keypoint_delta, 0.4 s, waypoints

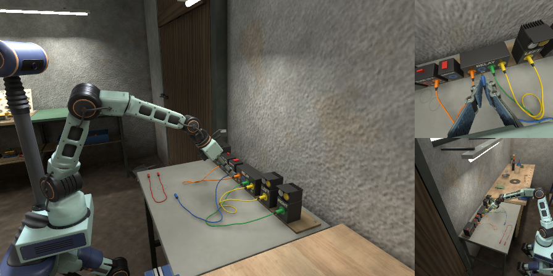R 81 459 963, 54 81 24, 40 0 -92, 11. Base. Camera 559, -1 30 95, 100 3 0

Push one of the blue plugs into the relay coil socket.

R504503503506499489497499508 B500500500
